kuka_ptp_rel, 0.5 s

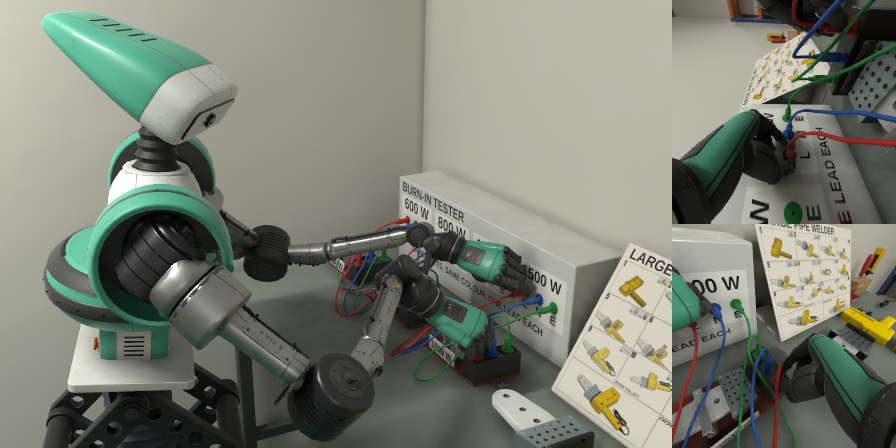R joints 53 26 -63 100 7 -85 112, 579 -45 876, 36 33 -88, 73 -68 4, 0, tips 16 38 124, 16 58 125, 7 44 69, -10 40 61, -21 40 55. L joints 45 16 -29 77 47 -34 -70, 714 72 923, 81 4 -59, -24 93 -27, 12, tips 15 -28 124, 15 -67 125, 7 -43 74, -10 -40 66, -22 -39 59. Torso joints 253. Base. Camera 84 -1186 1559, 19 92 -34, 98 -21 -2

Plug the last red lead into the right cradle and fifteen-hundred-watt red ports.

R: PTP_REL {A1 -0.64, A2 0.30, A3 -0.33, A4 -0.13, A5 -0.64, A6 0.99, A7 0.11}
R: SET_middle({middle_x 0.1, middle_y 0.3, middle_z -5.9})
R: SET_ring({ring_x 0.1, ring_y 0.4, ring_z -2.9})
R: SET_little({little_x -0.9, little_y 0.7, little_z -3.5})
L: PTP_REL {A1 -3.79, A2 0.85, A3 -1.05, A4 2.46, A5 -2.59, A6 7.41, A7 -2.69}
L: GRIP(8.7)
L: SET_thumb({thumb_x 0.5, thumb_y -1.0, thumb_z 0.6})
L: SET_index({index_x 0.6, index_y 4.6, index_z 0.3})
